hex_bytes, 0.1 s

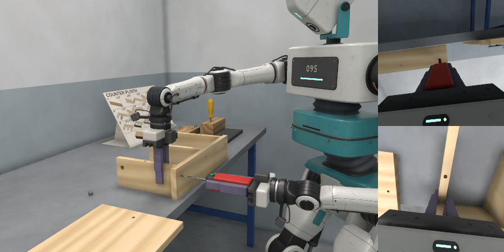R -96 369 922, -2 100 0, 45 1 89, 18. L 61 352 847, -91 0 42, -42 2 -91, 42. Base. Camera 420, -1 21 98, 100 3 0

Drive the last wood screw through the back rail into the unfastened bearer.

800800800800800800FF3800800800800800800C06800800800
